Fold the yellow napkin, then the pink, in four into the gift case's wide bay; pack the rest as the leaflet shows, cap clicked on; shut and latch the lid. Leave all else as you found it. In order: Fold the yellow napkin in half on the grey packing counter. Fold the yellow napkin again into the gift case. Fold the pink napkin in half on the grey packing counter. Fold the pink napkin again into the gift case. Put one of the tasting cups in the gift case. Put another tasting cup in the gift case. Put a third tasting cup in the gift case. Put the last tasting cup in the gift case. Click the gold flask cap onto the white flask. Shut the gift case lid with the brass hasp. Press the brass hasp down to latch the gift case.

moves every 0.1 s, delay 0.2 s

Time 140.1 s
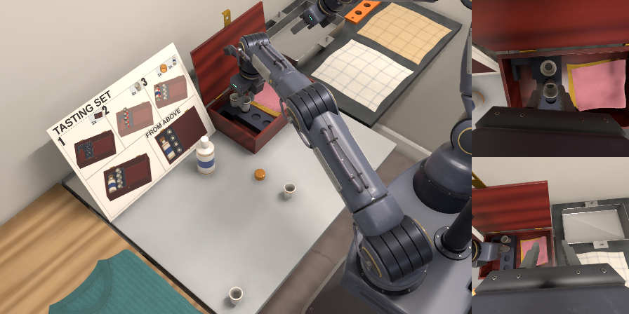C553 R547727542456582537565500576045e635652480 L508769506492599510576500565031e542694429

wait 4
L500502499499500499500
L500505499
L500508499
L500507498
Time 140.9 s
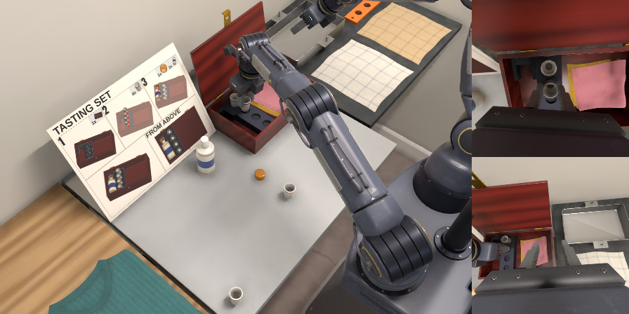C553 R547727542456582537565500576045e635652480 L508770506492599509576500565031e542695429

L500505498
hold
hold
hold
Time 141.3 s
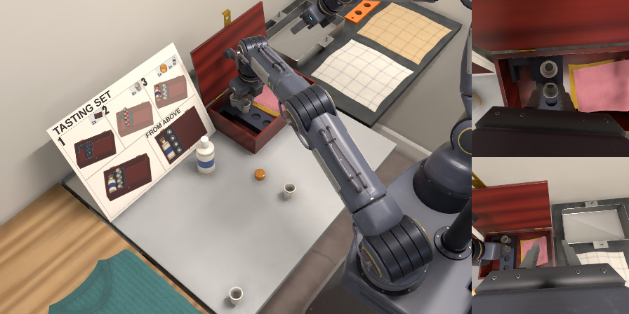C553 R547727542456582537565500576045e635652480 L508773506493599509576500565031e541696429

L500498499500500500513
hold
hold
L501500498
hold
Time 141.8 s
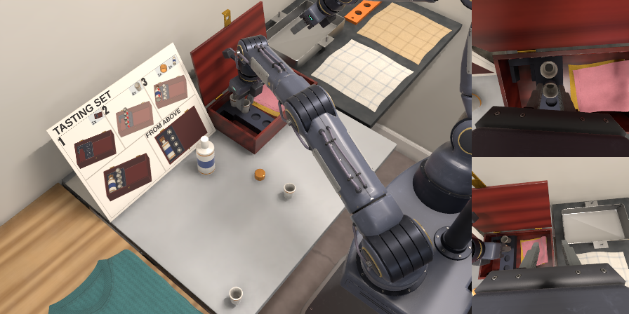C553 R547727542456582537565500576045e635652480 L508773506493599508576500565031e541697430

hold
L500490498
L501476496
L505471486500499500500
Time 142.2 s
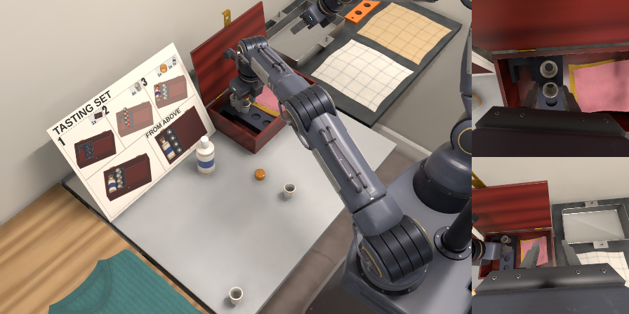C553 R547727542456582537565500576045e635652480 L508773506493599508576500565044e541696430

L513480470499499499503
L517491457498499499504
L519496451498499498500
L520499451498499498505
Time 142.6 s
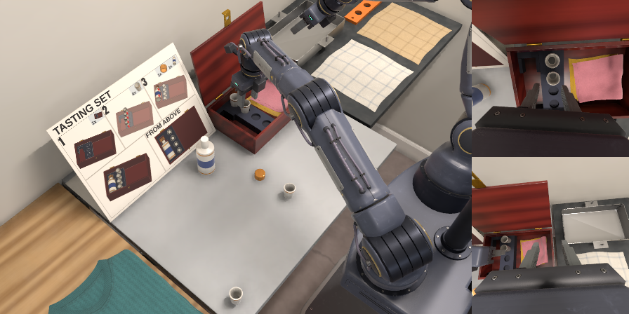C553 R547727542456582537565500576045e635652480 L510764500493599508575500566044e542685424

L520500451
L520500450498500498500
L520499451498499498500
L520500450498499498504
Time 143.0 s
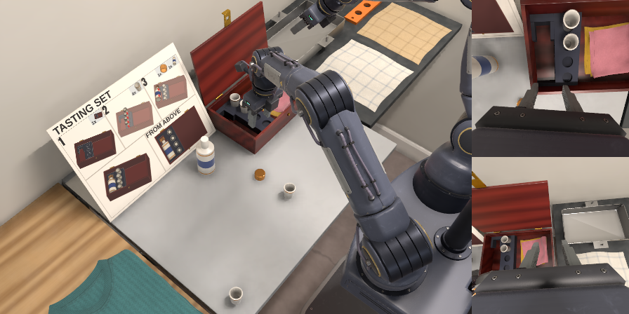C553 R547727542456582537565500576045e635652480 L519763479494600506574500567049e543668410

L520500451498499498500
L520500450497499498500
L520499451
L519501452498499498503
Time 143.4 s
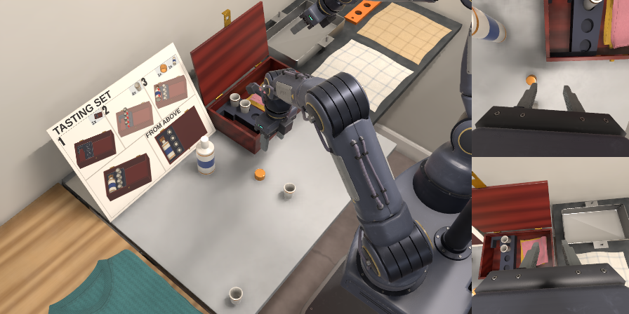C553 R547727542456582537565500576045e635653480 L527763459497600504573500568053e546657396

L518505454498499498500
L515511462
L509518479
L504520491
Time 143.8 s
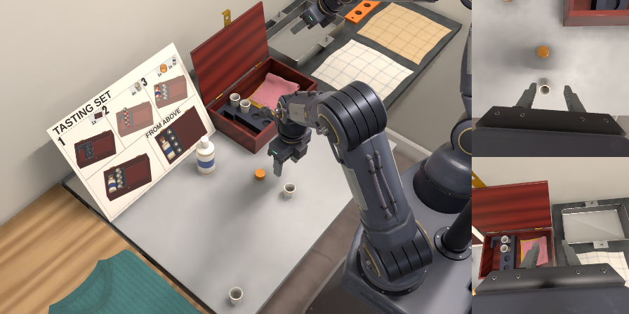C553 R547727542456582537565500576045e635653480 L535765438499600501572500569056e549650384

L501514498
L500505499
hold
hold
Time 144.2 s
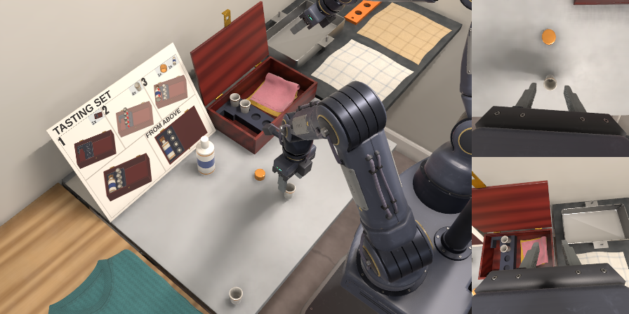C553 R547727542456582537565500576045e635653480 L537772433500600500572500569056e548651385

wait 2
L501500500
hold
L501500500
hold
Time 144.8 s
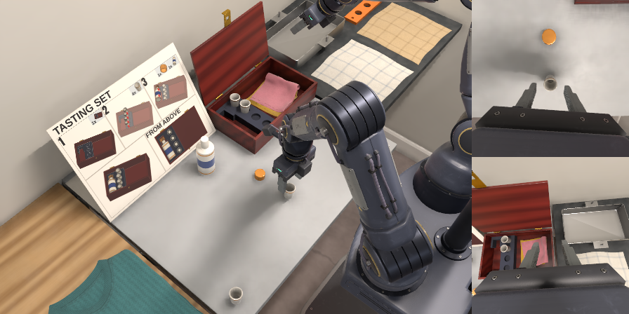C553 R547727542456582537565500576045e635653480 L537772433500600500572500569056e548651386

hold
L501506499
L501513498499500500500
L501515497
L501514498500500499470
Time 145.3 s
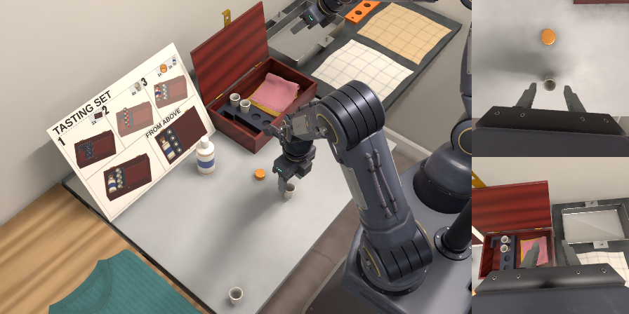C553 R547727542456582537565500576045e635653480 L537773433500600500572500569056e548652387

L501509498
L501504499
hold
L500500499
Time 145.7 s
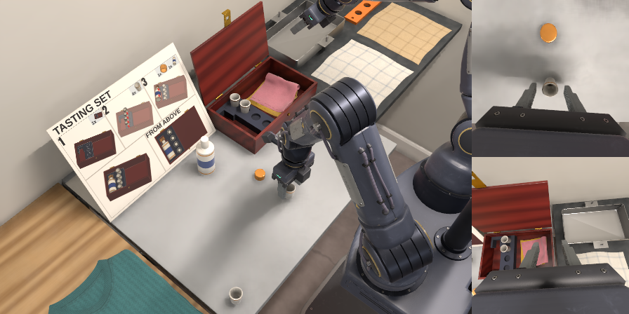C553 R547727542456582537565500576045e635653480 L538779433501600499572500569056e546654391

hold
hold
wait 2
L498486507
L495474517
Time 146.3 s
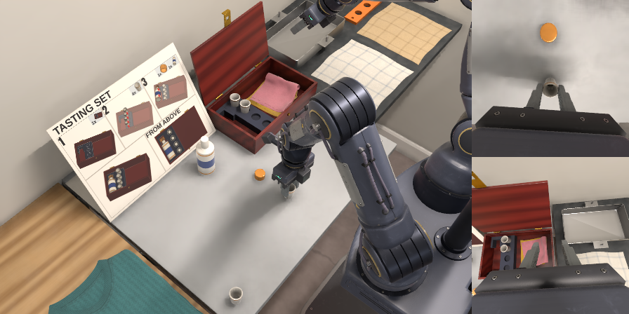C553 R547727542456582537565500576045e635653480 L538779433501600500572500569031e546655391

L491472530500501500500
L487478541
L485481547500501500500
L485482548
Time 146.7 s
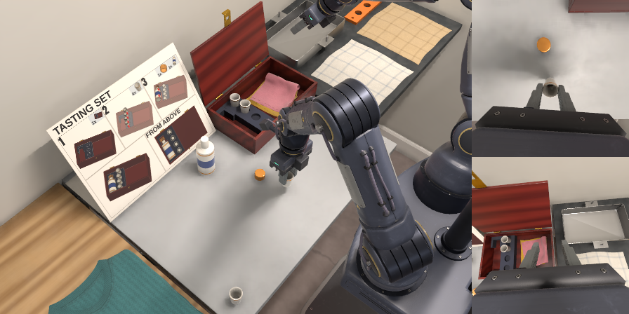C553 R547727542456582537565500576045e635653480 L535771440501600500573500569031e547653389

L485481548500501501500
L485481547500502501500
L485481549
L484481549501501500500
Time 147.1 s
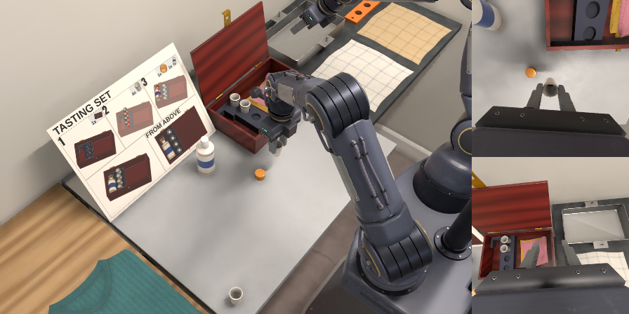C553 R547727542456582537565500576045e635652480 L529763460500600499574500568031e545659399

L484481548
L484482547
L485490546501501500500
L487502540
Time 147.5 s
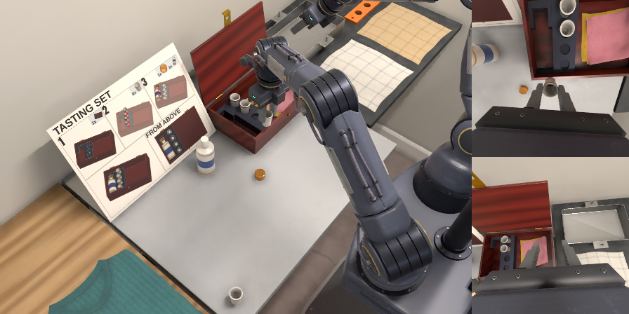C553 R547727542456582537565500576045e635652480 L522755481500600499575500566031e544669412

L491520525
L496533510
L499537502
L500531499
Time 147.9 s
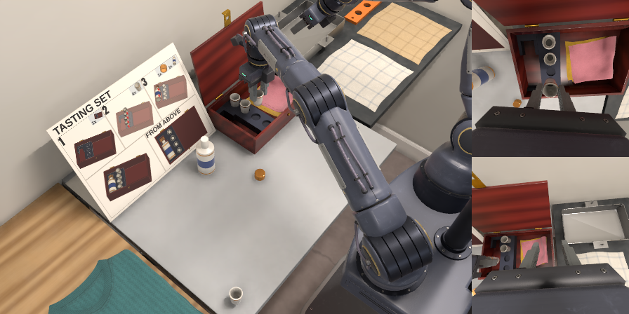C553 R547727542456582537565500576045e635652480 L517756498501600499576500566031e544685425

L500517498
L500506498
hold
L500499499
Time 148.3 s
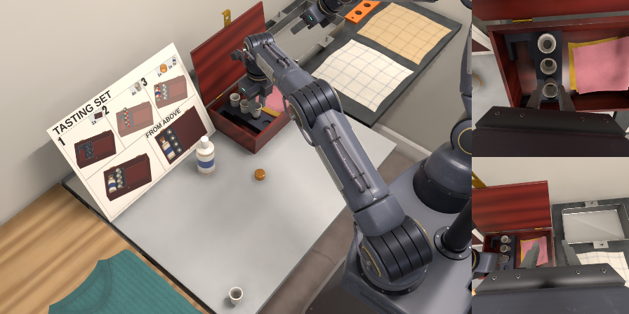C553 R547727542456582537565500576045e635652480 L517769499501600499576500566031e543690427

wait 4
L500499498
hold
hold
L500499498
hold
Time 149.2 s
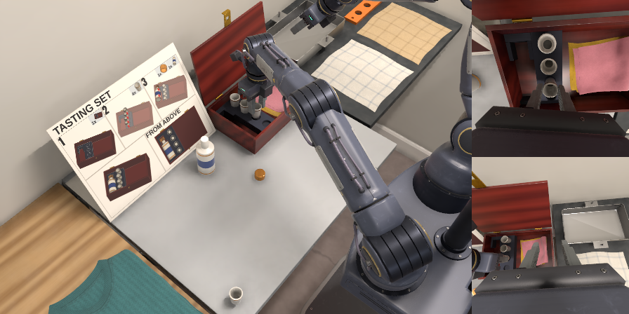C553 R547727542456582537565500576045e635652480 L517769498501600500576500566031e543690427

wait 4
L501501499
L501504499
L500507499
L500507498
L500504498
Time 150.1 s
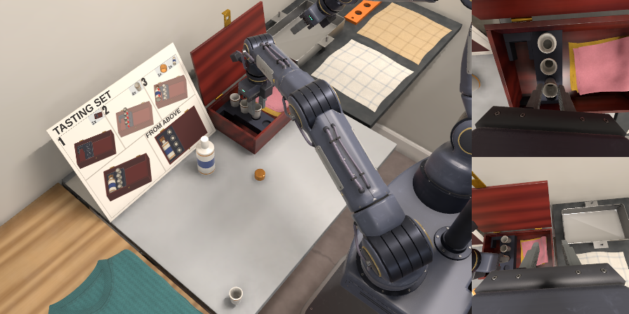C553 R547727542456582537565500576045e635652480 L517770498501600499576500566031e543690427

hold
L500499499
hold
L501499499500500500513
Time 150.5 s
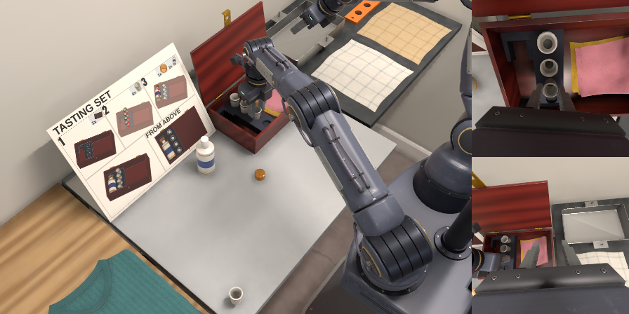C553 R547727542456582537565500576045e635652480 L516773498500600500575500566031e542691428

hold
hold
hold
hold
hold
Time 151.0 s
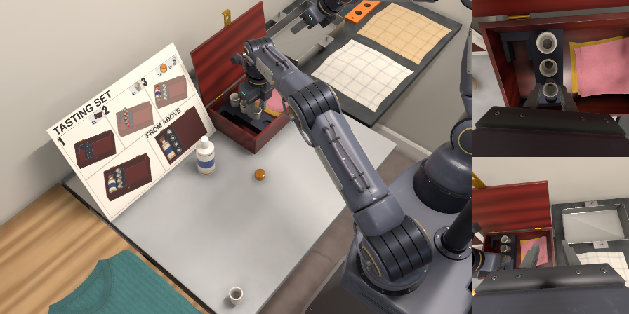C553 R547727542456582537565500576045e635652480 L517773498500600499575500566044e542691428

L500497498
L499483495
L499470488
L497475471500498500500
L495490453499496499503e488464466
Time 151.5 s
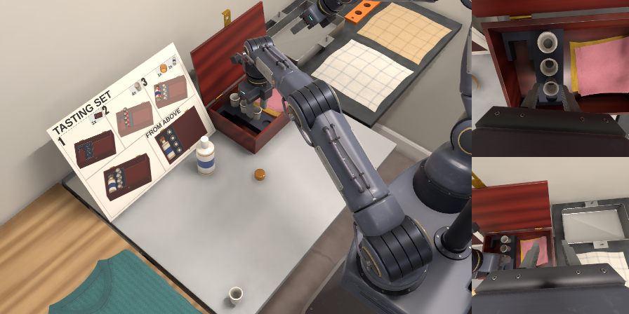C553 R547727542456582537565500576045e635652480 L516770498501600499575500566044e542690427

L494498443499495498500
L494500442499495498500
L494501443498495498500
L494502442498495498505
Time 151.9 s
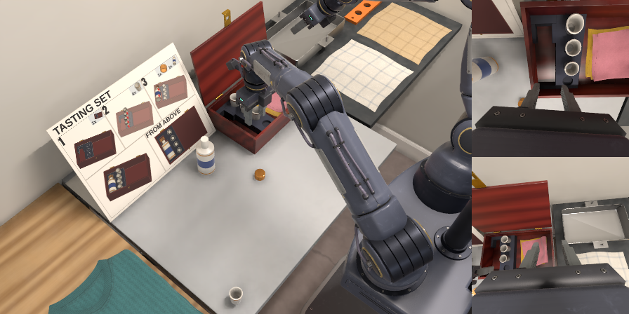C553 R547727542456582537565500576045e635652480 L515764481502600499572500569044e539674414

L495502443499496498500
L494501443499496499500
L494501444498495499500
L494501444498495498500
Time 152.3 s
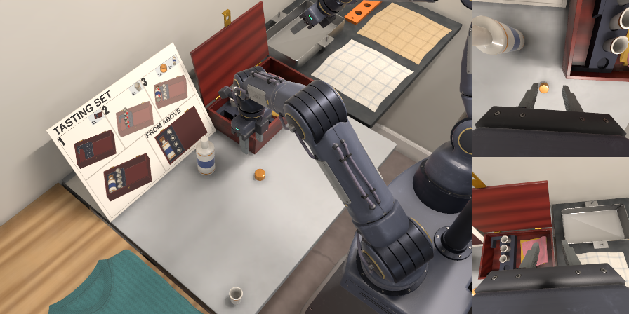C553 R547727542456582537565500576045e635652480 L512765457504600498567499574049e536664398

L495502444499495498500
L495502442499495498503
L494501443498496499500
L494501442498496499504
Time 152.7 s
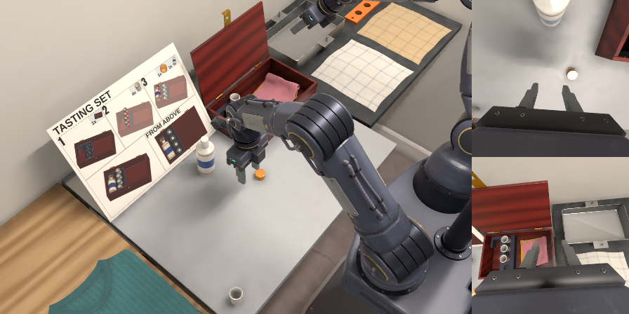C553 R547727542456582537565500576045e635652480 L509766433507600496562499579049e536657383

L494502443499495499500
L495502444499495498500
L495501444498495498500
L494501444498495499500
